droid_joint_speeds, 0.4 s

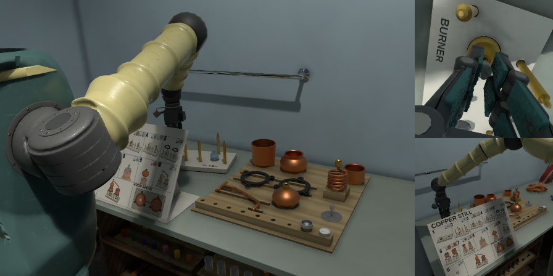R joints 111 -11 42 67 -43 -57 -54, 813 232 857, 0 0 -100, 95 32 0, 13. Torso joints 621. Camera -267 -781 1397, 74 58 -34, 60 -80 -6

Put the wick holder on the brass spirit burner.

[-0.02, 0.00, 0.00, -0.02, 0.00, -0.01, -0.04, 1.00, 0.000]
